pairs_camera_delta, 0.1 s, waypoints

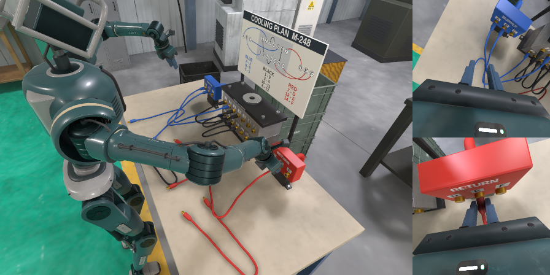R 278 122 926, 51 45 73, 44 60 -67, 19. L -172 -378 1198, 26 49 83, 71 48 -51, 28. Base. Camera 808, 1 -75 -67

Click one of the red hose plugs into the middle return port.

R: rotation rx=-0.2 ry=-0.4 rz=+0.0 grip=+9 | L: position x=+0 y=+0 z=+0 rotation rx=+0.2 ry=+0.6 rz=+0.1 | base forward=+0 left=+0 turn_left=+0.0
